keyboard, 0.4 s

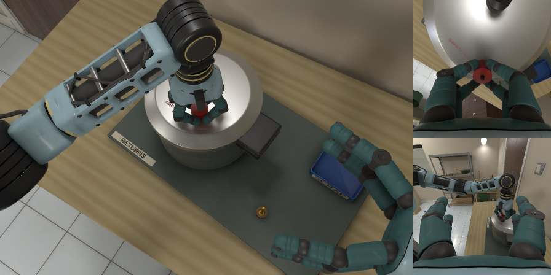R 92 371 98, -86 7 51, 51 4 86, 112, tips 19 -66 131, 19 66 131, -19 66 131, -19 -66 131. L -41 595 312, 0 100 0, 98 0 19, 9, tips 19 13 130, 19 -12 130, -19 -8 129, -19 9 129. Base. Camera 807, -4 92 40, 100 5 0

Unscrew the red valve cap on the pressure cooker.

L> z7 thumb 0 13 4 index 0 -18 6 middle 0 -14 5 ring 0 14 5
